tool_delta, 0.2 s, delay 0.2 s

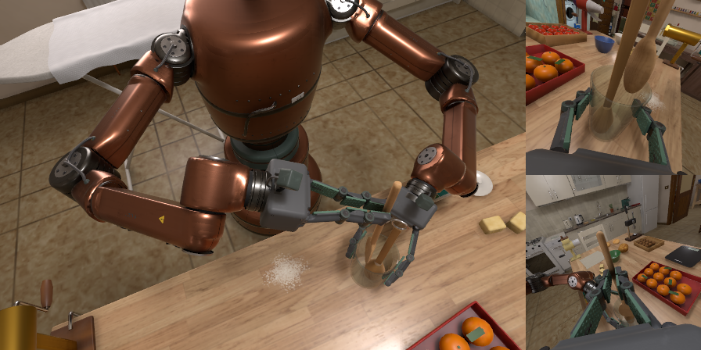R 129 481 240, 94 33 -6, -6 0 -100, 11. L 162 728 232, -60 41 -68, -75 0 66, 84. Camera 1571, -9 83 55, 99 11 0

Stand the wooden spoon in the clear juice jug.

R418500510501511500489 L498500501500500500493
